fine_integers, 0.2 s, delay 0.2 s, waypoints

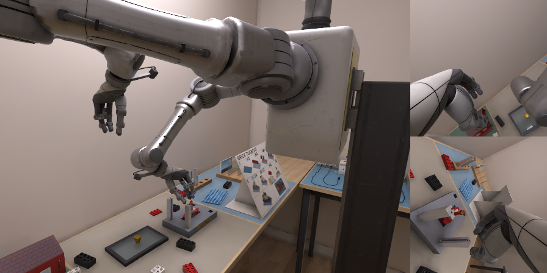R 460 -8 953, -57 -7 -82, 4 -100 6, 28, tips 15 29 134, 25 72 135, 7 73 135, -11 43 71. L 543 241 1248, -1 0 -100, -100 10 0, 47, tips 13 -19 134, 26 -82 136, 7 -83 136, -11 -43 71. Base. Camera -82 701 1387, 54 -82 -21, -83 -55 2
45980,-836,95301,29357,252,-9147,2771,1497,2858,13390,2527,7229,13532,656,7269,13545,-1094,4345,7079,54343,24138,124827,21053,-23244,-25,4726,1342,-1935,13436,2570,-8240,13565,689,-8323,13551,-1085,-4322,7092,0,0,0

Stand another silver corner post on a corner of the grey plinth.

46037,-847,99579,28475,3119,-9007,3168,1497,2658,13389,2528,7448,13532,656,7469,13545,-1092,4345,7089,54339,24121,124831,21194,-23142,-34,4721,1328,-1949,13435,2572,-8235,13567,691,-8378,13562,-1083,-4323,7102,2,-13,-3
